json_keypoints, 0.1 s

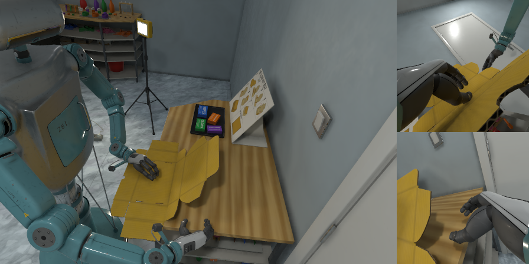R 613 -197 58, 3 90 -44, 100 0 7, 56, tips 15 11 125, 21 82 125, 4 82 125. L 417 10 28, 74 -43 -52, -45 26 -86, 19, tips 16 -31 124, 21 -64 125, 4 -65 125. Base. Camera 582 -654 818, 1 79 -62, 99 7 9
{"right": {"points": [610.1, -304.8, 110.5, 575.4, -197.3, 55.1, 651.3, -197.0, 60.3], "thumb": [14.8, 11.3, 124.6], "index": [20.9, 82.5, 125.4], "middle": [4.5, 82.2, 125.1]}, "left": {"points": [328.7, 62.3, 89.8, 408.7, 15.2, 11.4, 426.0, 5.3, 44.6], "thumb": [16.1, -30.6, 123.7], "index": [21.2, -63.9, 125.4], "middle": [4.3, -64.6, 125.0]}, "base": [0.0, 0.0, 0.000]}

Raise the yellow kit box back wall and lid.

{"right": {"points": [606.1, -277.7, 98.8, 565.3, -177.9, 33.7, 641.0, -171.2, 41.3], "thumb": [14.9, 11.0, 124.6], "index": [20.9, 82.6, 125.4], "middle": [4.5, 82.4, 125.2]}, "left": {"points": [326.5, 63.0, 77.9, 396.8, 21.5, -17.7, 431.2, 1.2, 45.8], "thumb": [15.2, 6.1, 123.8], "index": [21.2, -64.1, 125.4], "middle": [4.3, -64.7, 125.0]}, "base": [-0.1, 0.0, 0.000]}
